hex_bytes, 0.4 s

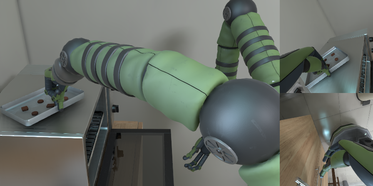R 178 774 859, -72 19 -67, 27 96 -2, 29, tips 14 19 147, 23 63 144, 6 63 144. L -219 435 700, -15 98 16, 68 22 -70, 0, tips 17 -41 145, 15 -51 144, 6 -35 77. Camera 1526, 0 49 87, 100 0 0

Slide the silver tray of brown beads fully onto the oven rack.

800800800800800800C018008008008008008008008008007FE7BB71986D7F2802FFF8008008008008008007FF7FF7ED
